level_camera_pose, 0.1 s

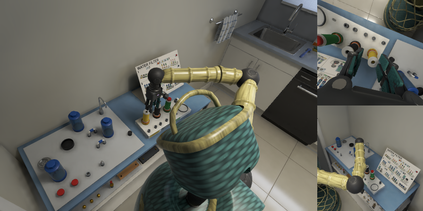R 54 790 714, 1 100 0, -68 1 -73, 46. Camera 986, 8 73 67, 99 -11 0
R513697428501600500432501427046

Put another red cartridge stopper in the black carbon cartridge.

R505699419500600500432500427046
